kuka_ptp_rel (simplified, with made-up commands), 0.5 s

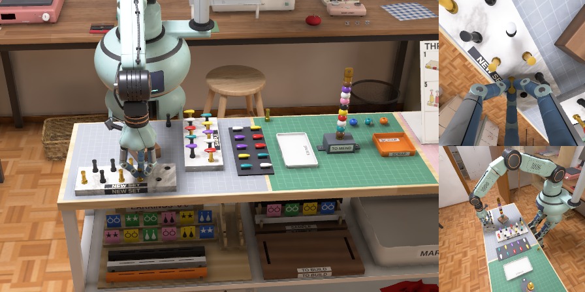R joints -1 53 69 -1 51 -114, 612 7 48, -1 -1 -100, -42 91 0, 3, tips 0 -10 146, 9 5 146, -8 4 146. Torso joints 287. Base. Camera 1926 93 965, -84 8 -54, 8 100 1

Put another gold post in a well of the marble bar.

PTP_REL {A1 -0.30, A2 -2.63, A3 0.66, A4 -0.04, A5 1.97, A6 0.31}
GRIP(32.9)
SET_thumb({thumb_x 0.0, thumb_y -24.4, thumb_z 4.9})
SET_index({index_x 24.9, index_y 14.8, index_z 7.1})
SET_middle({middle_x -26.2, middle_y 15.7, middle_z 7.0})
